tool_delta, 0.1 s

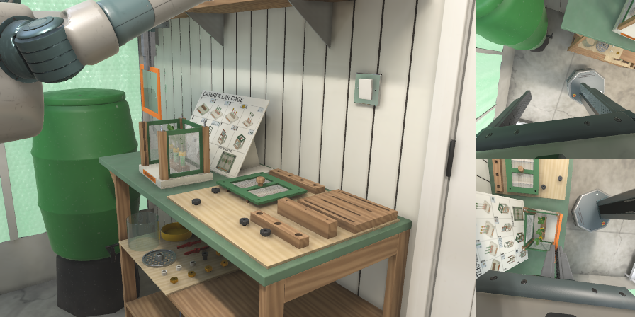R -285 72 1379, -2 100 3, -86 0 -50, 5. L -773 118 1493, 0 100 0, 86 0 -52, 128. Base. Camera 456, 0 26 96, 100 0 0

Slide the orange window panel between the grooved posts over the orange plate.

R498501509500500500495 L500501500500500500500
